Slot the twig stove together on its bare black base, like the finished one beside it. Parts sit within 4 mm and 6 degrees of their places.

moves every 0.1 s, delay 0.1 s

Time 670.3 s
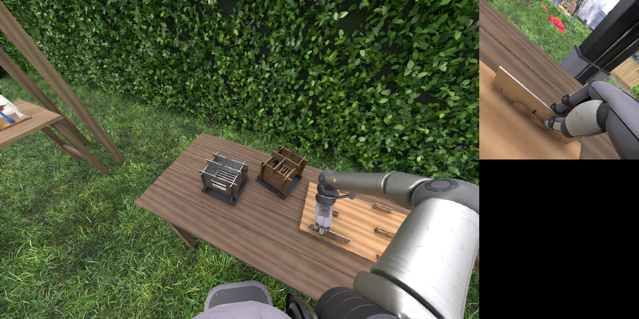C548 R579659301514597482457490410000t513534605i520543606m505544605r492534554e593566283

R499486500r500500498
R494475503500501500500r500500498
R485465509500504500500
R475462516500509500500r500500498
R466463523499516500500i499495498m499495497r500500498
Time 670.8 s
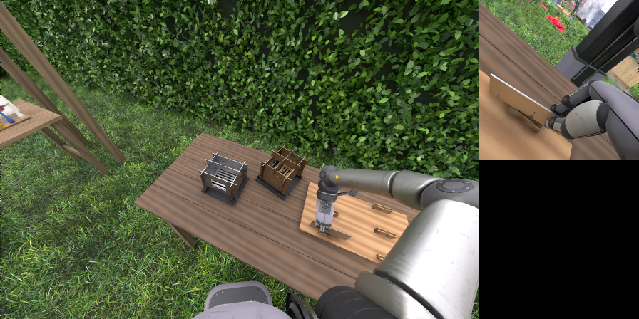C548 R577652303514597482456490411000t512533604i520542605m506545605r492534551e594563281

R461467527499520500500
R458471529500522500500i499496498r500501498
R457474529500523500500
R456476529500524500500
R456478529500524501500e490499511
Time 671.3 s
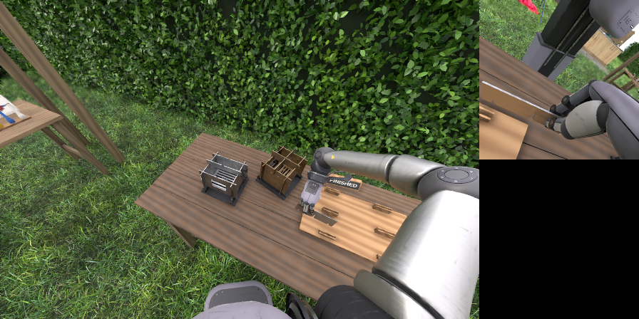C548 R562639314509597478433490426000t511533604i520541605m505545604r492535548e590559284

R456479530500524501500t504515494r500501499e494506509
R455480530500523501500e497512507
R455481530500523500500e496514508
R455481530500523500500e495513508
R455482530500524500500e493511509
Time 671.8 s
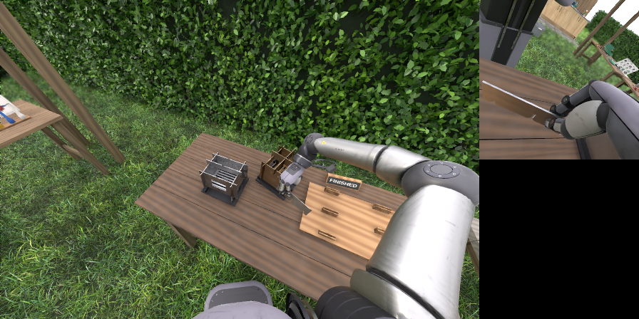C548 R543630327500597476412489453000t511533604i520541605m505545604r492536547e587561288

R455483530500524501500e492509509
R455484530500524501500e489507511
R454484530500524500500e487506512
R454485530500523500500e484505514
R454486530500523500500t505516494e484503512
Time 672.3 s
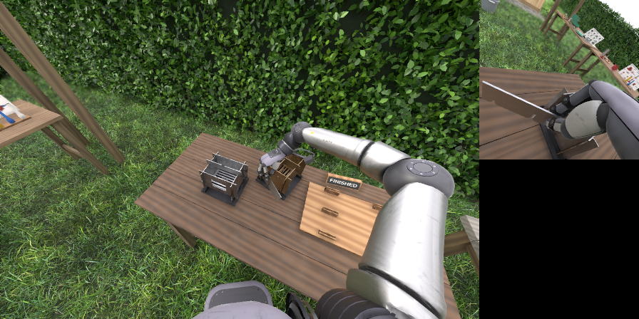C548 R524623340492597477402489486000t511533604i520541605m505545604r492536547e582564293

R454487530500523501500e482503513
R453487530501524500500e479499514
R453489530501524500500e476495514
R452491531501522500500
R450493532500520500500
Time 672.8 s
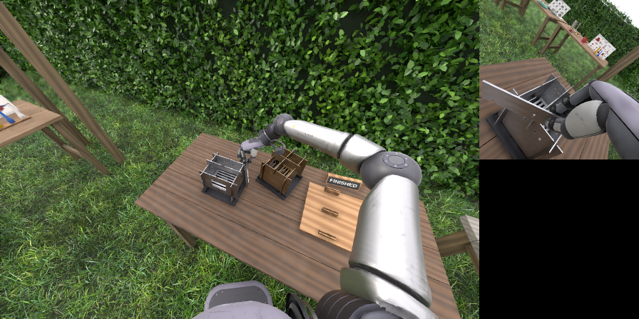C548 R504618354485597481403489521000t512533604i520541605m505545604r492536547e574565299

R455499529500515500500
R465506522501509500500
R478509513
R489507506
hold
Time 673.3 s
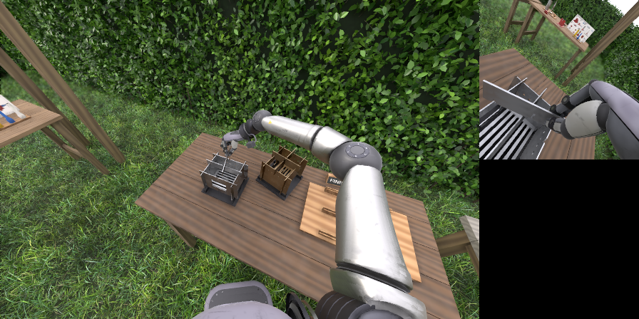C548 R488619365481597484409489539000t512533604i520541605m505545604r492536547e560565305

R499500499
hold
hold
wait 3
R500498498
hold
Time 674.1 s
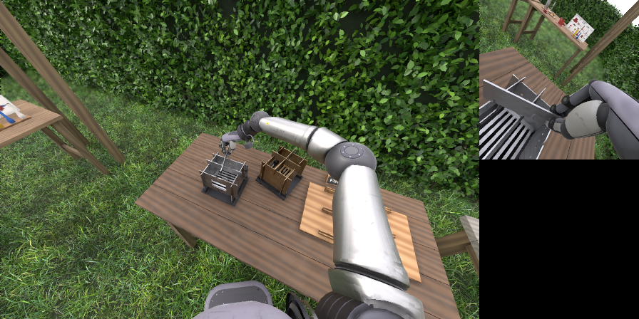C548 R487620366481597485409489540000t512533604i520541605m505545604r492536547e559566306

hold
hold
hold
R499500498499502499500
R499500498498504499500t506516494i499496499
R498500498497505498500
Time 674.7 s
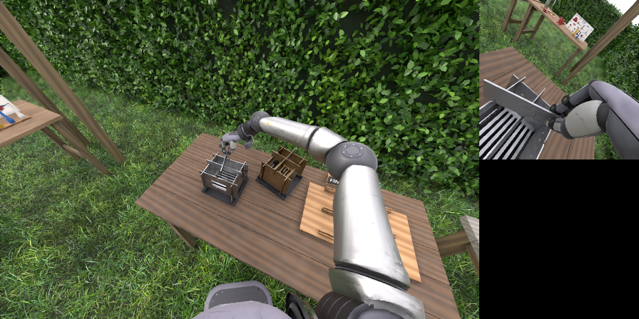C548 R487620365481597485409489541000t512534604i520542605m505545604r492536547e559565306

R498500498497505498500
R498500498497506498500t504515494i497493497
R498501498497506498500
R498500498496506498500
R498500498496506497500
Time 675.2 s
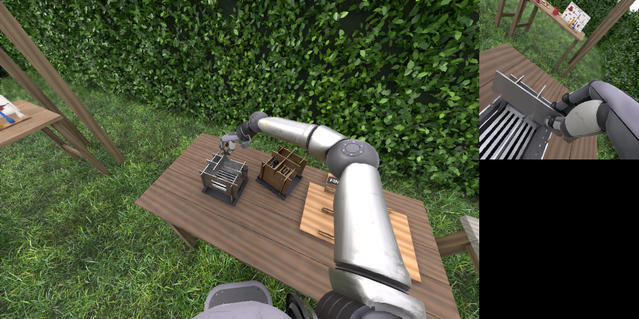C548 R486620365483597481413494548000t514535604i520545606m505545604r492536547e558563306

R498501498496506497500
R498501498497506497500
R498500498497506498500
R498500498497506498500
R498501498497506498500
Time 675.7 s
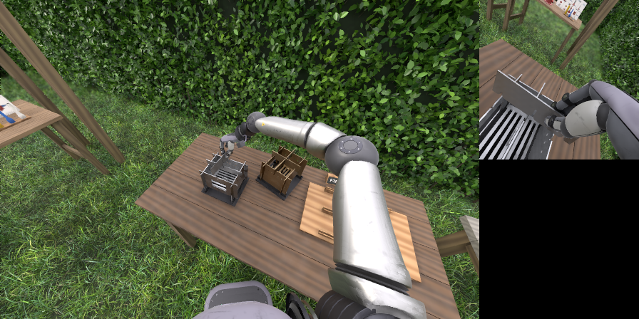C548 R486621365484596478417500556000t514535604i520545606m505545604r492536547e557561306

R498504498497505498500
R498511499t502514494m500495498
R499519499499502499500
R500522499
R500520498
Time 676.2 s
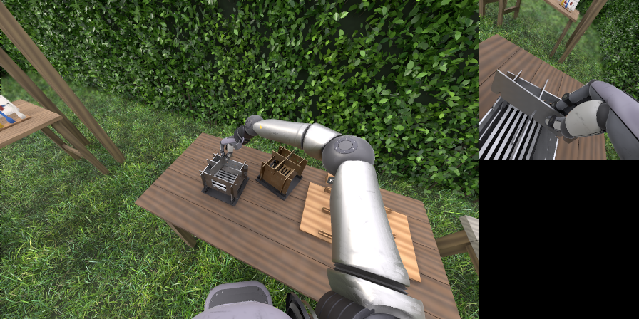C548 R486625364485596475421503561000t513535604i520545606m506545605r492536547e555561306

R499515498
R499512498
R498513497
R498512497
hold
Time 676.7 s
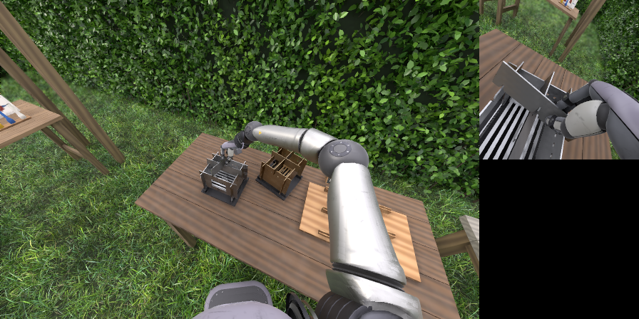C548 R486631365485596476421503561000t513536604i520545606m506546605r492536547e555564307

hold
Rt502513495m499493497
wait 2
R499495498
R499486498
R499478499500500500500
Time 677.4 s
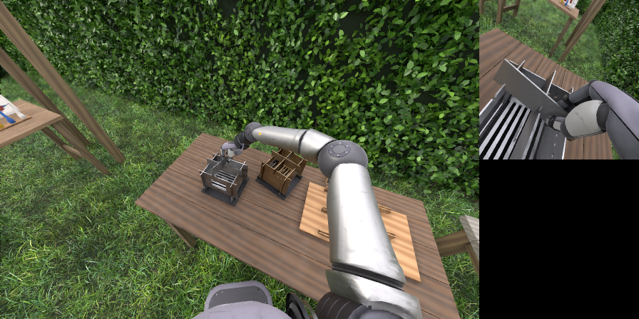C548 R486631365485596476421503561000t513535604i520545606m505545605r492536547e555565307

R499475499
R500482498
R500490499
hold
Rt501513495i499492497m499494497
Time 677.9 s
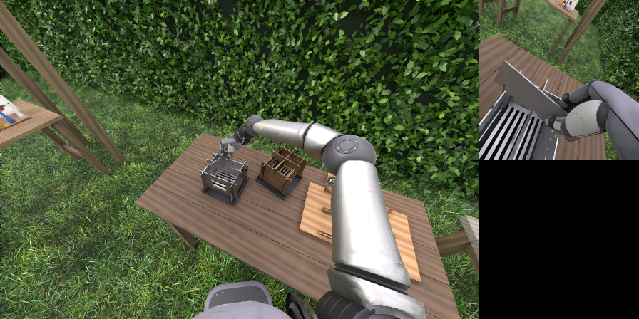C548 R486624364485596476421503561000t513535604i520545606m505545605r492536547e556561306

hold
hold
R499498498501499501500
R499498498503497501500
R499499498504496502500
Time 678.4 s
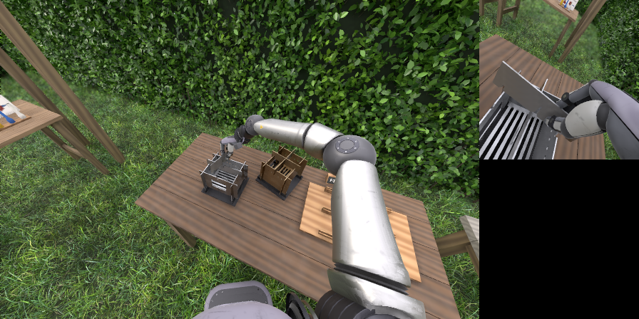C548 R486624364485596476421503561000t513535604i521544606m504545605r492536547e556561306

R500499498505495502500
R499499498505495502500
R499499497505494502500
R499499497505494502500
R500499498505494502500
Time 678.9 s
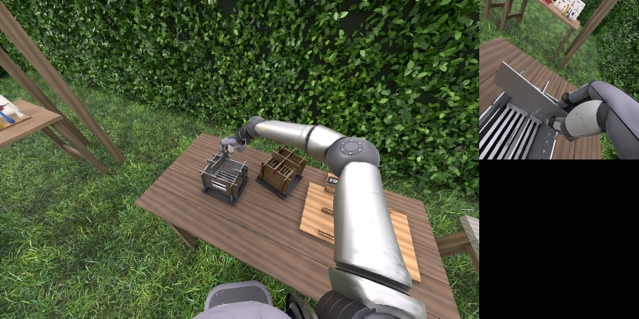C548 R486624364483597481417497555000t513535604i521544606m504545605r492536547e558562306

R499498498505495502500
R499499498505495502500
R499500497505495502500
R500502498504496502500
R500506498503497501500
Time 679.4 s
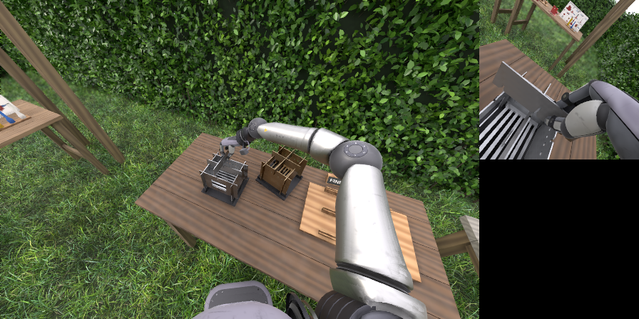C548 R486624364482597487413490548000t513535604i521544606m504545605r492536547e560564305

R499510498
R499513498
R499513499
R499513499
R499513499
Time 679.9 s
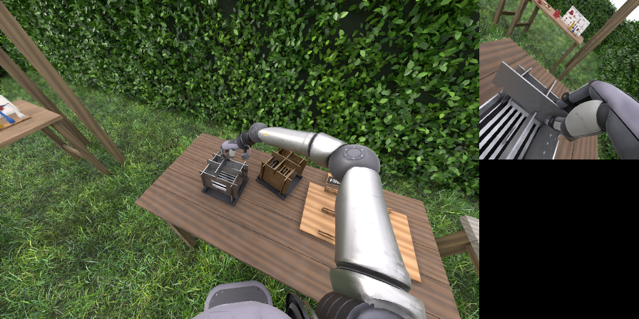C548 R486628364481598489412488545000t513535604i521544606m504545605r492536547e561567305

R499512499t500513495
R499511499
R499510499
R499508499
hold
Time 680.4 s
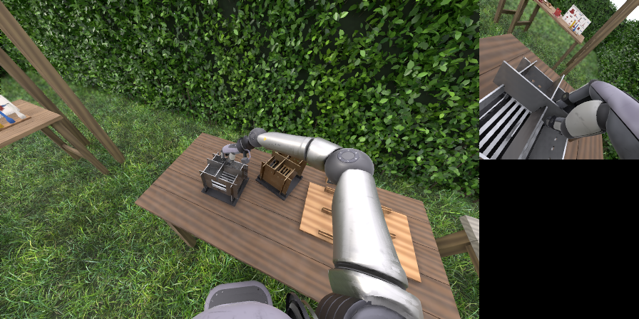C548 R486634364481598489412488545000t512535604i521544606m504545605r492536547e560570306

hold
hold
Rt500510497i498494498m500496498
Rt500503499i499498499m500499499
R499498499t500499500i500501500m500501500
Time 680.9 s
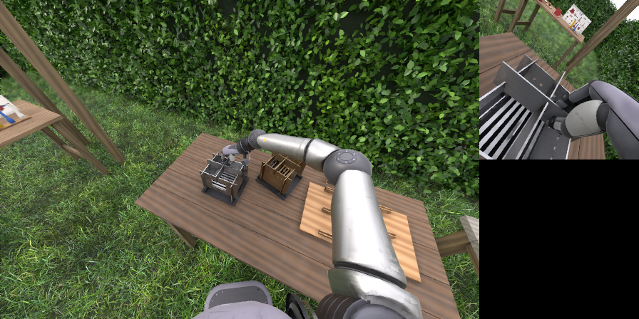C548 R486635364481598489412488545000t512535604i521544606m504545605r492536547e560571306

R499496499t500498500i500502500m500502500
R499489499t500497500i500503500m500503500
R500479499t500496500i500504500m500504500
R500465499t500488500i500511499m500512500r500499504
R499453498t500488500i500513500r500498505
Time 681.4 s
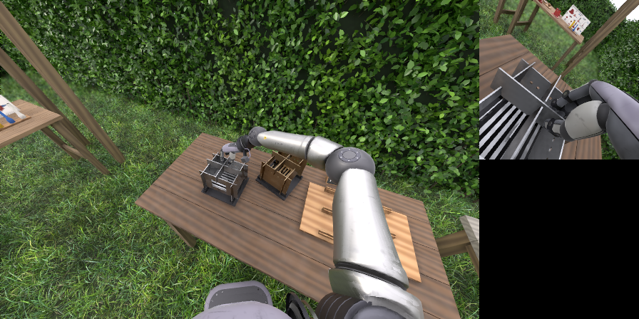C548 R486631364481598489412488545007t512530604i521549606m504550605r492536547e560569306

R499443498i499509500m501507500r500498506
R500439496i499504500r500499505
R505443485
R511451471m500501500r500500502
R517467457
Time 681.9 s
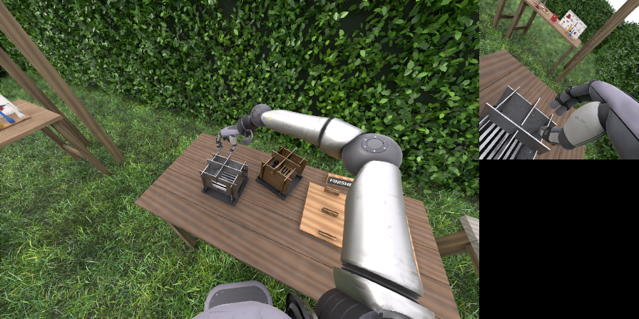C548 R487608361481598489412488545027t512519604i520560606m505559605r492534555e563557303

R521482448e542483470
R521493446
R519497450
R514499461
R509499473
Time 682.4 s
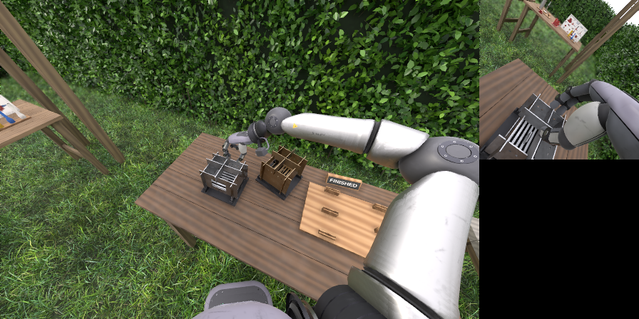C548 R495601341481598490412488546028t512519604i520560606m505560605r492534555e579549291

R504500485
hold
hold
hold
hold
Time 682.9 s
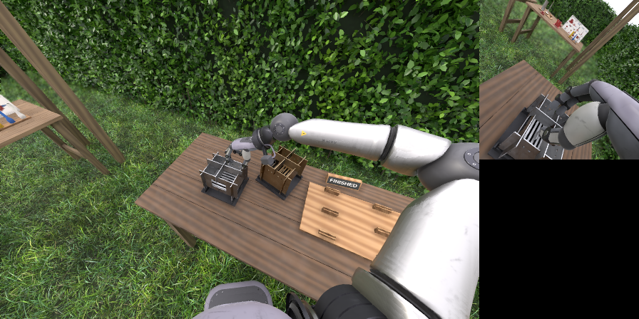C548 R497601336481598489412488545028t512519604i520560606m505560605r492534555e583548286

hold
hold
R499500500
hold
hold
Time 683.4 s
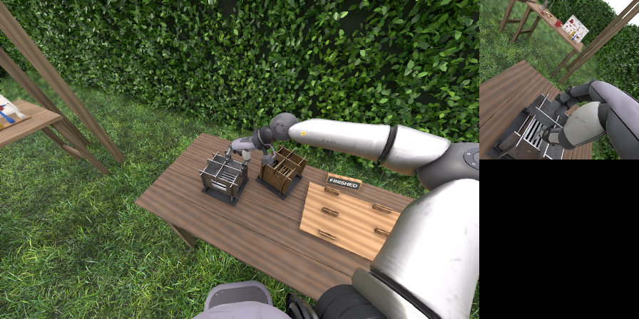C548 R497601336481598489412488545028t512519604i520560606m505560605r492534555e583548286

hold
hold
hold
hold
hold
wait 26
done
